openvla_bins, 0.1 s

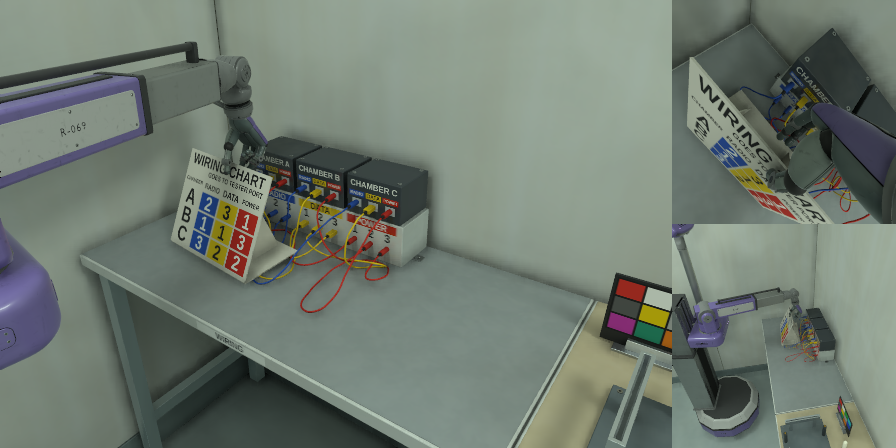R -234 -123 1267, -24 97 2, 45 9 89, 43, tips 14 15 122, 24 72 123, 6 72 123, -9 31 77, -18 32 68. Base. Camera 1423, -2 -89 -46

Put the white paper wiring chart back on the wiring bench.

128 128 128 128 128 128 103 128 128 128 128 128 128 128 128 128 128 128 128 128 128 128 128 128 128
